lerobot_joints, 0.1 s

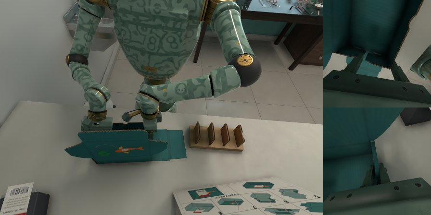R joints 37 22 -49 99 37 -89 56, 558 -123 39, 62 5 -78, 29 -94 17, 15. L joints 92 21 -109 98 102 -83 34, 453 70 62, 7 1 -100, -94 -33 -7, 76. Torso joints 346. Base. Camera 759 158 682, -57 -8 -82, -21 98 5
{"right_j1.pos": 37.4, "right_j2.pos": 22.3, "right_j3.pos": -48.5, "right_j4.pos": 98.9, "right_j5.pos": 37.1, "right_j6.pos": -89.2, "right_j7.pos": 56.4, "right_grip.pos": 14, "left_j1.pos": 92.0, "left_j2.pos": 20.7, "left_j3.pos": -109.4, "left_j4.pos": 97.8, "left_j5.pos": 102.2, "left_j6.pos": -82.8, "left_j7.pos": 33.6, "left_grip.pos": 69, "t1.pos": 346.0, "forward.pos": 0.0, "left.pos": 0.0, "turn_left.pos": 0.0}

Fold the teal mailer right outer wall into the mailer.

{"right_j1.pos": 36.9, "right_j2.pos": 23.2, "right_j3.pos": -46.7, "right_j4.pos": 98.5, "right_j5.pos": 40.5, "right_j6.pos": -85.8, "right_j7.pos": 55.6, "right_grip.pos": 0, "left_j1.pos": 91.3, "left_j2.pos": 20.7, "left_j3.pos": -109.3, "left_j4.pos": 96.8, "left_j5.pos": 102.8, "left_j6.pos": -82.4, "left_j7.pos": 32.4, "left_grip.pos": 68, "t1.pos": 345.6, "forward.pos": 0.0, "left.pos": 0.1, "turn_left.pos": 0.0}
